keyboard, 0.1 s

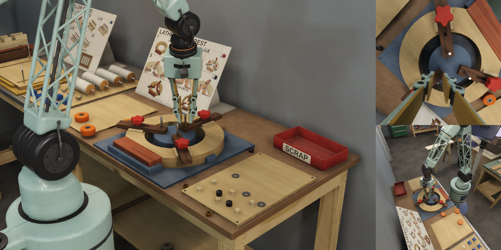R -13 730 1618, 2 99 14, -99 0 11, 25. Camera 827, 0 43 90, 100 1 0

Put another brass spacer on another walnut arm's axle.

> d1 r19 s6 e1 z5
